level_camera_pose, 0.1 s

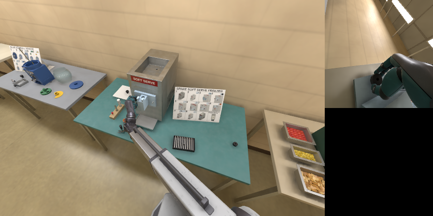R -207 689 701, 42 11 90, -60 -71 37, 25, tips 14 23 122, 24 62 123, 6 64 123, -8 29 64, -17 31 56. Base. Head 21 48. Camera 961, 0 75 66, 100 0 0
R448672425542511590440429537025t500500500i500500500m500500500r500500500l500500500 B500500500 E500500

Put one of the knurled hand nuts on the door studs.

R449673426541512591454417531010t504523493i499491498m500487495r500500499l501500501
